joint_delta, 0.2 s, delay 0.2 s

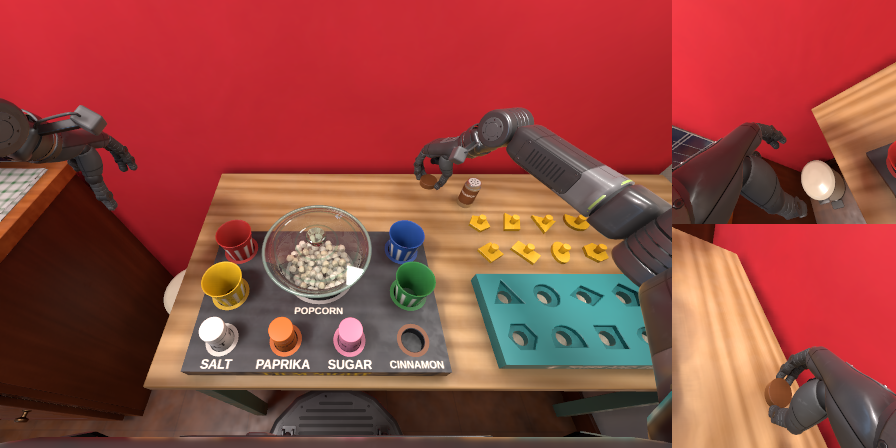R joints 67 41 -68 69 81 -54 -17, 608 -237 973, 0 0 -100, 78 62 0, 35, tips 15 20 124, 24 70 126, 6 69 125, -10 42 57, -22 41 51. L joints 32 58 -6 114 51 -96 30, 452 400 1108, 0 0 -100, -99 -17 0, 86, tips 15 3 125, 24 -98 125, 6 -97 125, -10 -40 66, -21 -39 59. Torso joints 387. Base. Head 0 52. Camera 68 1 1473, 62 0 -79, 0 -100 0

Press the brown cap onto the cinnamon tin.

R527582505504501487561485t501518496i498491498m500490497r500502499l500501499 L504500499500501498500499t500500500i500500500m500500500r500500500l500500500 T498 E500500
